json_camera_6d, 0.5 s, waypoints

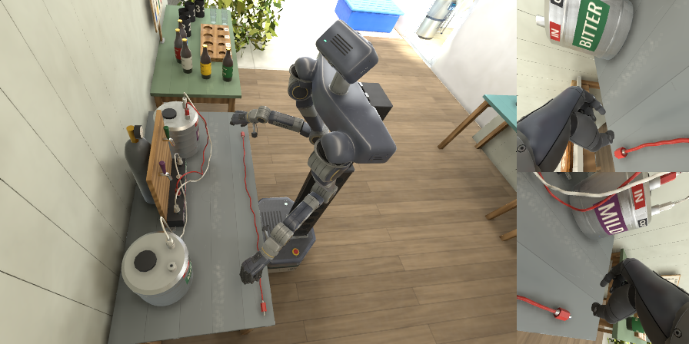R -120 -273 1487, -15 8 99, -98 -12 -14, 20, tips 15 22 124, 15 71 125, 6 43 74, -10 40 66, -21 39 60. L -28 433 1030, -3 92 39, 94 -11 33, 20, tips 15 -22 124, 15 -71 125, 6 -43 74, -10 -40 66, -21 -39 59. Base. Camera 1913, 13 -58 -80
{"right": {"position": [-0.120, -0.273, 1.487], "rotation": [-0.111, 0.989, -0.096, -0.983, -0.123, -0.138], "gripper": 0.020, "thumb": [0.015, 0.022, 0.124], "index": [0.015, 0.071, 0.125], "middle": [0.006, 0.043, 0.074], "ring": [-0.010, 0.040, 0.066], "little": [-0.021, 0.039, 0.060]}, "left": {"position": [-0.028, 0.433, 1.030], "rotation": [-0.342, -0.371, 0.863, 0.939, -0.107, 0.326], "gripper": 0.020, "thumb": [0.015, -0.022, 0.124], "index": [0.015, -0.071, 0.125], "middle": [0.006, -0.043, 0.074], "ring": [-0.010, -0.040, 0.066], "little": [-0.021, -0.039, 0.059]}, "base": [0.000, 0.000, 0.000]}

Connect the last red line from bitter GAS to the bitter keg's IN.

{"right": {"position": [-0.081, -0.242, 1.527], "rotation": [0.050, 0.984, 0.172, -0.990, 0.071, -0.120], "gripper": 0.020, "thumb": [0.014, 0.022, 0.124], "index": [0.015, 0.071, 0.125], "middle": [0.006, 0.044, 0.074], "ring": [-0.010, 0.040, 0.065], "little": [-0.021, 0.039, 0.060]}, "left": {"position": [0.029, 0.490, 1.012], "rotation": [-0.115, -0.167, 0.979, 0.993, -0.052, 0.108], "gripper": 0.020, "thumb": [0.015, -0.022, 0.125], "index": [0.015, -0.071, 0.125], "middle": [0.006, -0.043, 0.074], "ring": [-0.010, -0.040, 0.066], "little": [-0.021, -0.039, 0.059]}, "base": [0.000, 0.000, 0.000]}
